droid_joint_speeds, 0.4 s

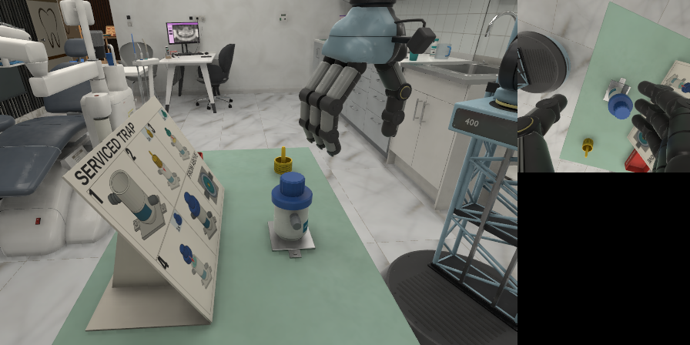R joints -6 22 0 101 0 56 9, 693 62 1083, 0 0 -100, 100 -7 0, 107, tips 0 -70 176, 30 60 178, 0 60 178, -30 60 178. Torso joints 493. Camera 1037 428 1245, -38 -81 -45, -90 43 -1

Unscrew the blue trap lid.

[-0.18, 0.12, -0.39, -0.07, 0.19, -0.03, 1.53, 0.50, 0.000, 0.028, -0.001, 0.000, -0.037, 0.000, 0.000, -0.037, 0.000, 0.000, -0.037, 0.000, 0.000]
